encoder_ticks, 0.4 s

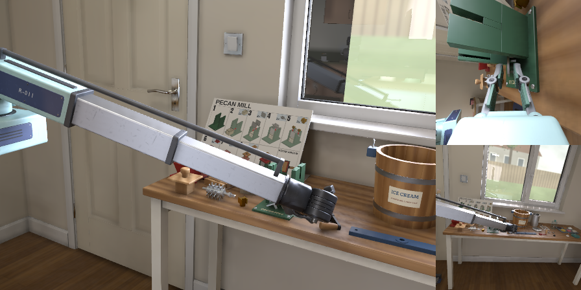R joints 77 73 266 266 62 -107 133, 426 -789 46, 73 59 -33, -2 -48 -88, 20. Torso joints 688. Base. Camera -742 -1102 540, 87 41 -26, 43 -90 3
2927,2875,266,266,2757,827,3558,20,688,0,0,2048

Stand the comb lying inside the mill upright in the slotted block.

2923,2873,265,265,2756,830,3560,20,688,0,0,2048
